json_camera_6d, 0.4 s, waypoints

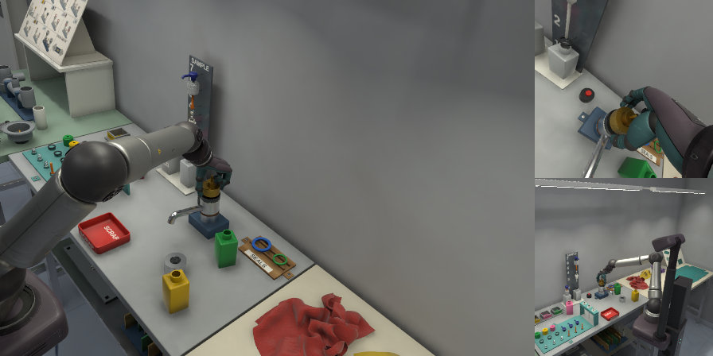R -163 29 1212, -14 83 54, 65 -33 69, 57, tips 15 11 125, 24 83 126, 6 83 126, -10 40 66, -22 40 59. Base. Camera 857, 13 -82 -55
{"arm": {"position": [-0.163, 0.029, 1.212], "rotation": [-0.747, -0.447, 0.492, 0.649, -0.330, 0.686], "gripper": 0.057, "thumb": [0.015, 0.011, 0.125], "index": [0.024, 0.083, 0.126], "middle": [0.006, 0.083, 0.126], "ring": [-0.010, 0.040, 0.066], "little": [-0.022, 0.040, 0.059]}, "base": [0.000, 0.000, 0.000]}

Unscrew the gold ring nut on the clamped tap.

{"arm": {"position": [-0.161, 0.026, 1.210], "rotation": [0.138, -0.539, 0.831, 0.982, 0.185, -0.042], "gripper": 0.047, "thumb": [0.015, 0.015, 0.125], "index": [0.023, 0.078, 0.126], "middle": [0.006, 0.077, 0.126], "ring": [-0.010, 0.041, 0.066], "little": [-0.021, 0.040, 0.059]}, "base": [-0.001, 0.000, 0.001]}
